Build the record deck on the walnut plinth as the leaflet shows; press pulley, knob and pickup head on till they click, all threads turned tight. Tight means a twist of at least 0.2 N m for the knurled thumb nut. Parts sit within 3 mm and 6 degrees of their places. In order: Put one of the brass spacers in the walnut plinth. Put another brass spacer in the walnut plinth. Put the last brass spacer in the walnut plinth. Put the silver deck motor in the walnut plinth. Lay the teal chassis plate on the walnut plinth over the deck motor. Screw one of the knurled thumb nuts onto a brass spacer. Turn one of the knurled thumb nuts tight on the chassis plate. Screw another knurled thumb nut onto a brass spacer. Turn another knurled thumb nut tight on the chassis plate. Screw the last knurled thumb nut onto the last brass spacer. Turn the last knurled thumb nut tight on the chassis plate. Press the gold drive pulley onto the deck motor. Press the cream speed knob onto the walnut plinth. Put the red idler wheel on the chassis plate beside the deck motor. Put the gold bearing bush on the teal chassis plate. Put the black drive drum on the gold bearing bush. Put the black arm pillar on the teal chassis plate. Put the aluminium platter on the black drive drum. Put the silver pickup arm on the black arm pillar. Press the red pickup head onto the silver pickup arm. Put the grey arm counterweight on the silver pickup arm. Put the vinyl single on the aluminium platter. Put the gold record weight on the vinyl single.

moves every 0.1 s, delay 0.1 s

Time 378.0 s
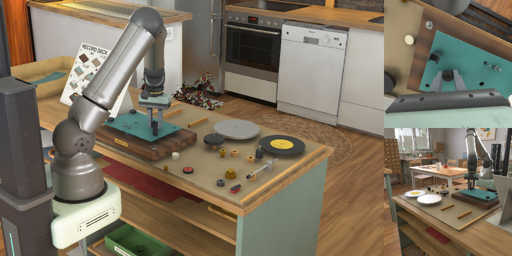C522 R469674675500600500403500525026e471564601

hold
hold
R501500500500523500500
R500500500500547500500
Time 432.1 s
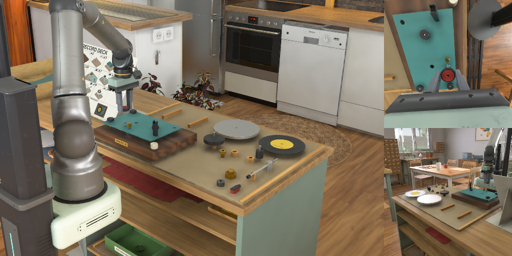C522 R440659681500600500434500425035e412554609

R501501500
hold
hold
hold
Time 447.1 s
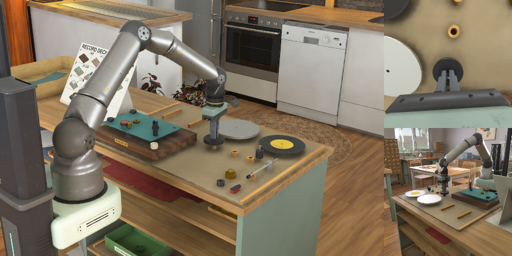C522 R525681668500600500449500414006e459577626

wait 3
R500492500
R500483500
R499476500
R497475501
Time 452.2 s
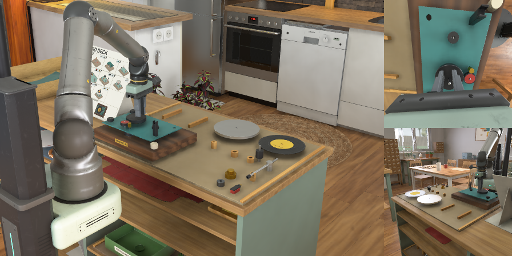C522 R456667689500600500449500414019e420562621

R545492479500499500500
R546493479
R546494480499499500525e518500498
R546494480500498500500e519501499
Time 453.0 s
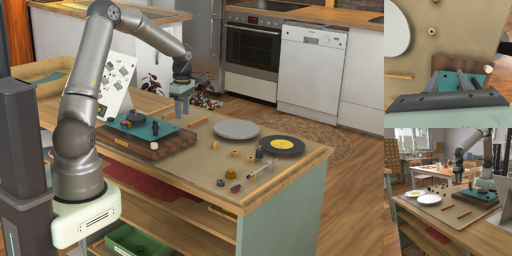C522 R500661670500600500452500412044e441561617

R546498478500499500500
R546499479
R546500480500498499500
R546501480
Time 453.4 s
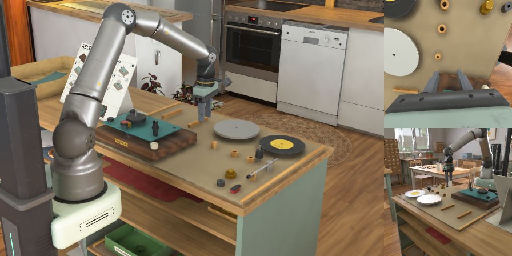C522 R521660661499600500454499411044e453565616

R546503479500499500500
R546505479500499500500
R546506480
R545509480500499500500
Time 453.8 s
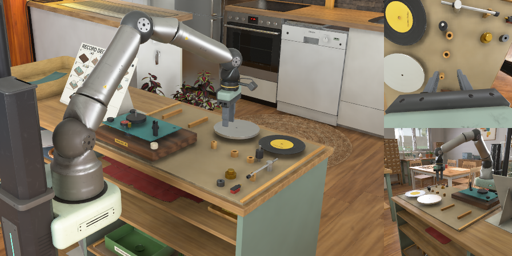C522 R539661652500600500456500410044e464570615

R544513480500498500500
R540519482
R533523485
R520521491
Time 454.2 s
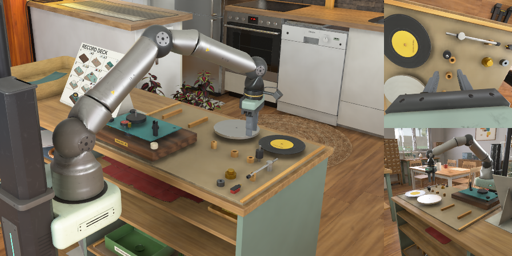C522 R560669643499600499457499410044e481583613

R509517496
R503511499
R502506499
hold
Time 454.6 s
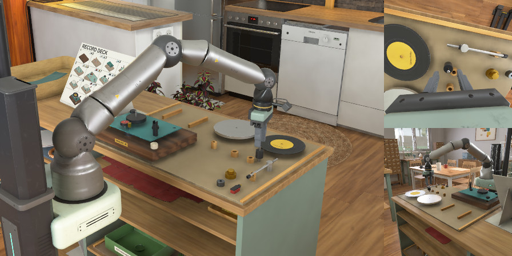C522 R564675641500600500457499410044e484586613

hold
hold
R500500500
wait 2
R500506500
R500513499
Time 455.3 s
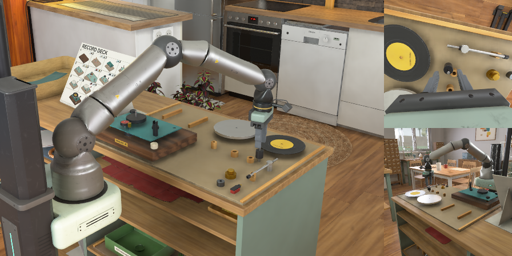C522 R564676641500600500457500410044e484587613

R500520499
R500522499
R500518500
R500512500
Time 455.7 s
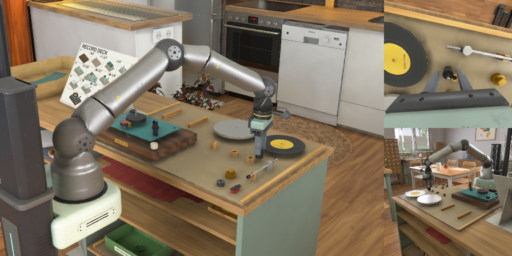C522 R564684641500600499457499410044e486590614

R499507500
R500503500
R500501501
hold
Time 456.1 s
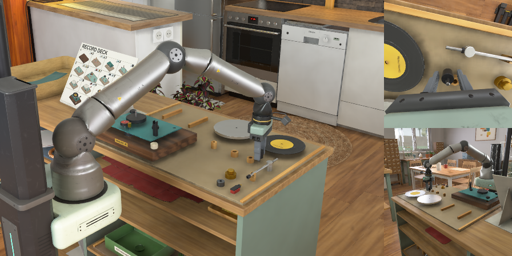C522 R564687641500600500457500410044e486591614

R500500500500499500474
hold
hold
hold
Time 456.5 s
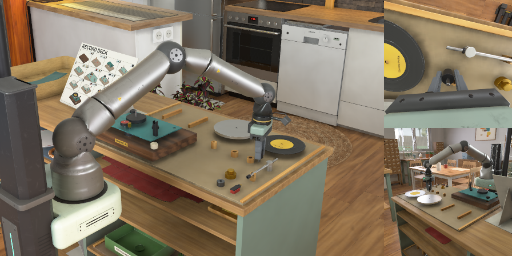C522 R564687641500600500458499409027e486591614

hold
hold
R498492501e495496503
R495484503
R484477508
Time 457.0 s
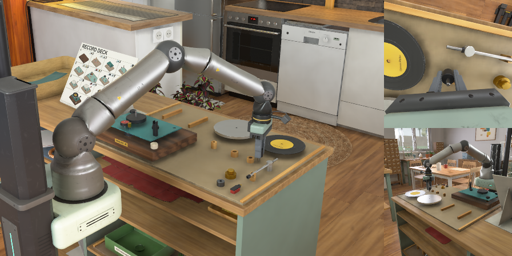C522 R563684642500600500458500409027e485589615

R473473513
R464474519500499500500
R460480521
R458484522500499500500
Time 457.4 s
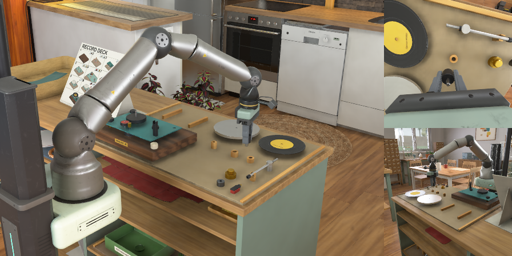C522 R548673649500600500459500409027e472577617

R457486522500499500500
R457489522500499501500
R457490522500498501500
R457491523
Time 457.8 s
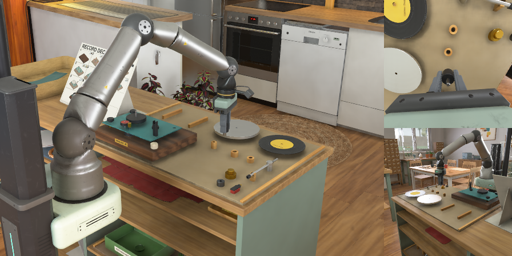C522 R529668659500600500461500408027e459569618

R456492523500499500500
R455494523500499500500
R456495522500498500500
R456496523
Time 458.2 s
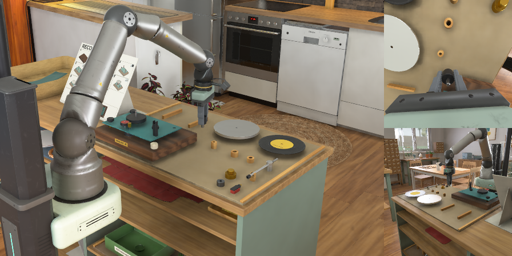C522 R509665669500600500463500407027e447564619

R457497523
R460499520499499501500
R466501518
R476502513
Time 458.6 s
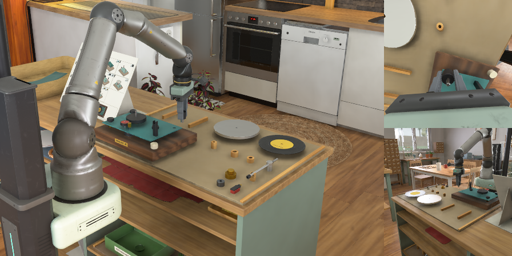C522 R492664678500600499464499407027e438563620

R485503507e490501503
R494502503501500500500
R498502502
R500501500
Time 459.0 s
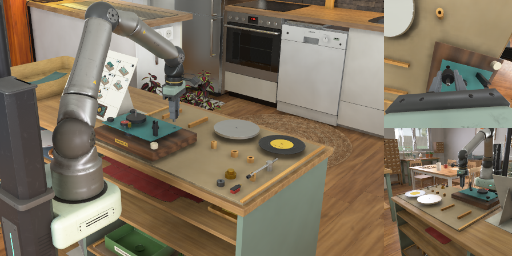C522 R487666680500600500464500407027e435563621

hold
hold
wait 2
R500506500
R500511500
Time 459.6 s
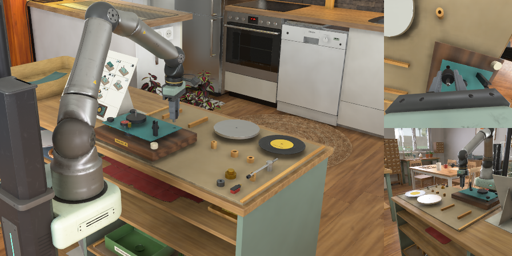C522 R487667680500600500464500407027e435563621

R500513500
R500512499
R500510500
R500509501
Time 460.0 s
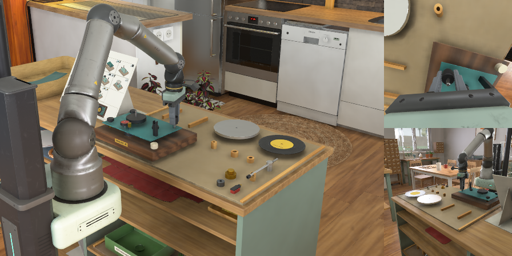C522 R487672680500600500464500407027e436565623

R500509500
R500508500
R500505500
R500503500
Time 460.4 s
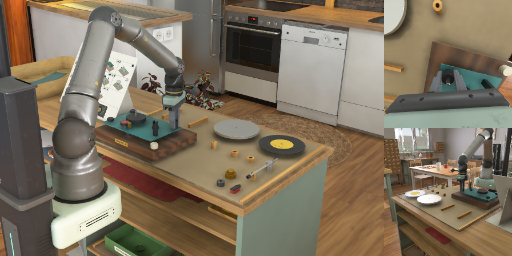C522 R487675680500600500464500407027e437566624

hold
hold
R500501500500500500513
hold
hold
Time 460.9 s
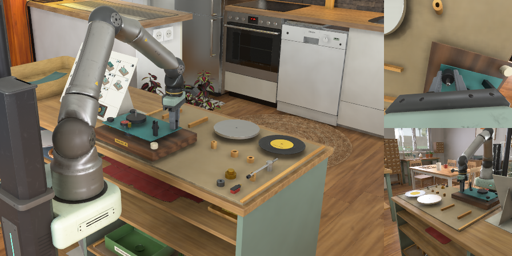C522 R487676680500600500464500407040e437567625

hold
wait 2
R500491500
R501482500500498498500
R508473500502489491500
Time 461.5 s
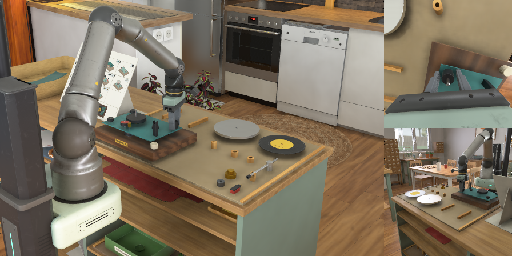C522 R488673680500600500464500407040e436565623

R515469500503478485500
R520474499504471481500
R522483500503468478500
R522489500502467477500
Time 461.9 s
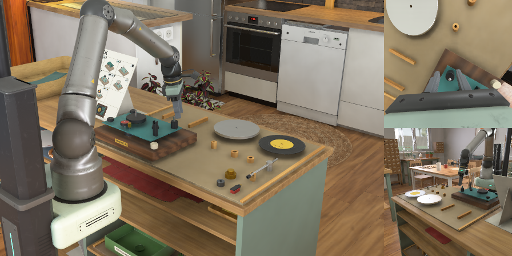C522 R495662680523597510501510400040e431557614

R521492501501467478500
R521494501500467479500
R520496501499468479540
R519497500499469479540
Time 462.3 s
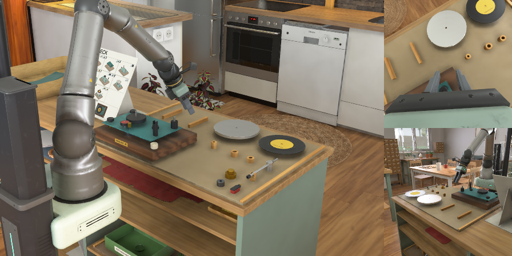C522 R503658680542587526547504412040e430554610

R519498501499469479540
R518499501498470479532
R518500501498472479500
R517500501498474479500
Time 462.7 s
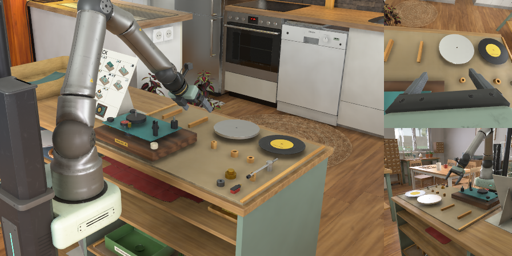C522 R512658681551570550582477448110e434554609

R518500500498475479500
R517501500499476479500
R517502499499477479500
R516503500499478479500
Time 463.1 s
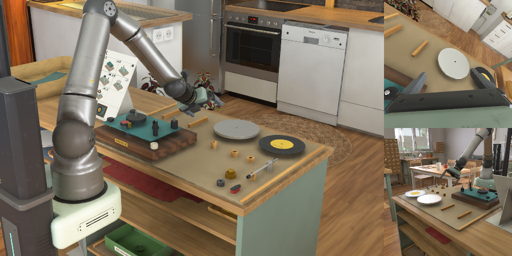C522 R520658681549555568584448482110e438559616

R517503500500480479500
R517504499500482479500
R516504499500483478500
R516504499501485478500
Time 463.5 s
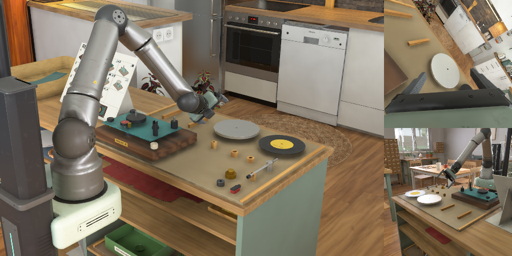C522 R528660681542541581564423506110e445569625

R517505499502487478500
R517506499502488478500
R517507498501490479500
R515508498501492480500
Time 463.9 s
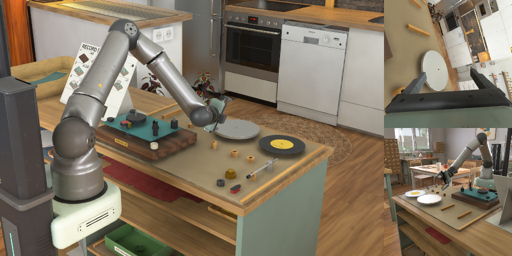C522 R535662680536526590532406515110e453582632

R513507499502494483500e513529513
R510506498501497488500
R506505499501499492500
R503504500501499496500
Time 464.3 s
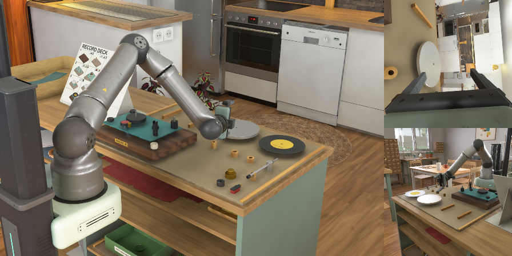C522 R540665679534517593508401515110e458592636

R501504501
R500501500500500499500
hold
hold
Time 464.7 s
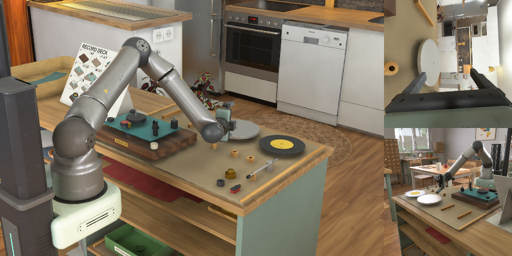C522 R541666680534515593505401515110e458593637

hold
hold
R500507500
R500514500
R501518500
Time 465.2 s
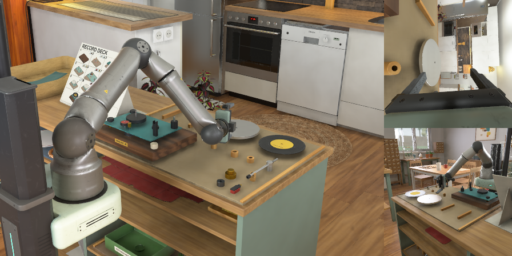C522 R541669680534516593505401515110e459595638

R501518501
R501514504
R502508507
R504504510
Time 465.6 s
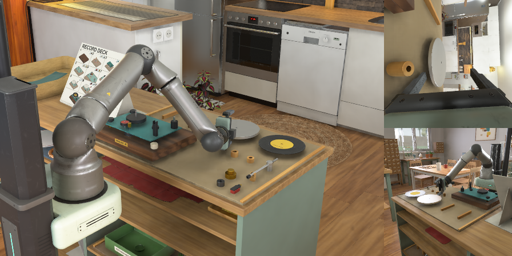C522 R541675681534515593505401515110e461600639

R506502514
R505500515
R505500515
R505500514
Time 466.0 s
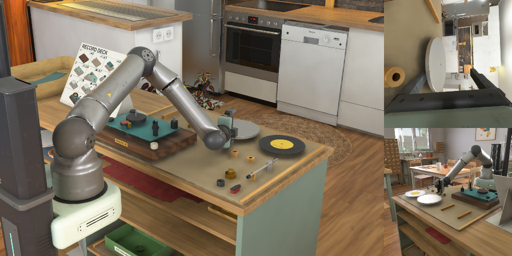C522 R544676688534515593505401515110e461602639

R504500512
R503500508
hold
R501500501
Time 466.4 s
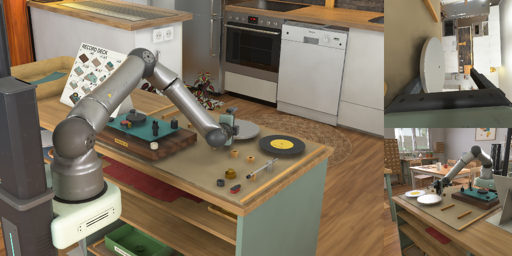C522 R545676691534516593505401515110e462602640

R501500501500500500484
hold
R500499500
hold
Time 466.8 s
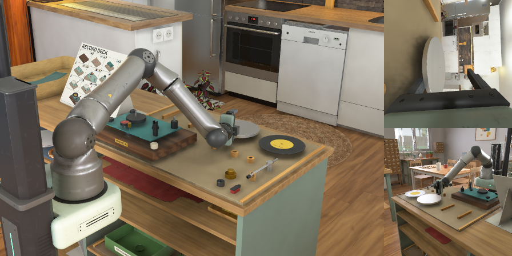C522 R545676691534516593505401515094e462603640

R500499500500500500481
R500500500
R500501500498500501481
R500503500496500502500
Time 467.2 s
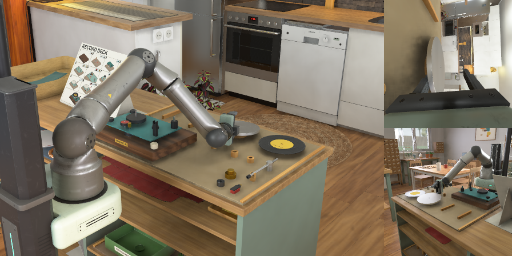C522 R545676691534517593506401516057e462602640

R500504500494500502480
R499505500493500502500
R499504499493500503485
R500503499494500502500
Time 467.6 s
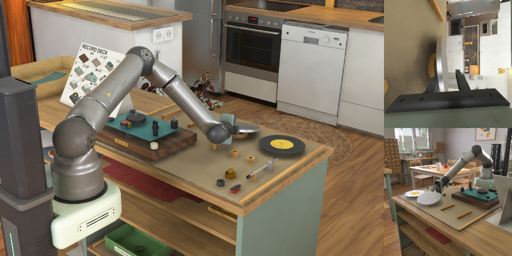C522 R545678691533527590510404526023e460600640

R500501499496500501500
hold
R500500500
R500500500500500500477
